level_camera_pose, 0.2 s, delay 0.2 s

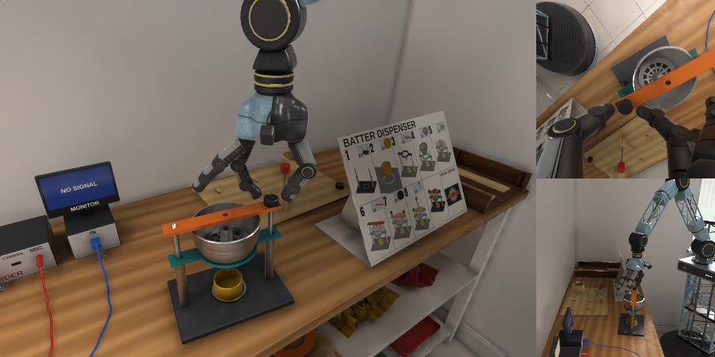R 12 291 500, 0 100 0, -99 0 15, 35, tips 0 -30 175, 30 124 157, 0 28 178, -30 120 161. Camera 520, 1 47 88, 100 -2 0
R503573375500600500401500515035t500500500i500500500m500500500r500500500

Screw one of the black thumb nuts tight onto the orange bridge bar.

R503573375501600500420501441034t500499500r500504496
